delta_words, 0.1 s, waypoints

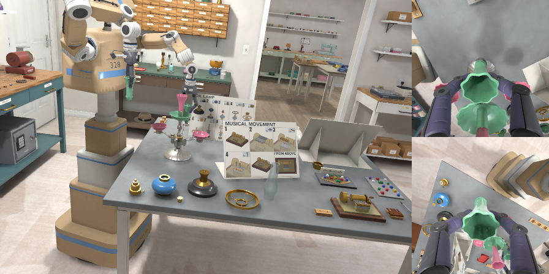R -317 334 1441, 0 100 0, -39 0 92, 23, tips 0 -20 146, 0 20 146. L -51 523 1746, -1 100 -1, 96 1 -28, 22, tips 0 19 146, 0 -19 146. Base. Camera 766, 4 36 93, 99 -10 0

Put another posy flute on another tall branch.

R right 0 tipaway 0 close 14t500516493i500479493 L right 1 down 6 near 1 tipaway 0 close 15t500485494i500524489 B500500500
